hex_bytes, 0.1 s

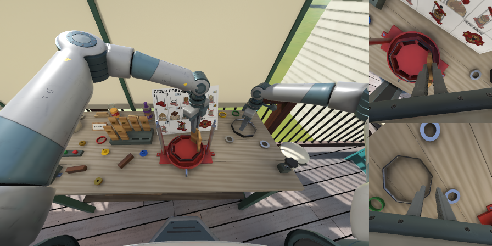R 370 583 520, 0 100 0, -65 0 -76, 28. L 53 487 422, 1 100 0, 69 -1 72, 11. Base. Head -1 46. Camera 665, 0 72 69, 100 0 0

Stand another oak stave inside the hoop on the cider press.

800800800800800800C89800800800800800800CBA800800800800800
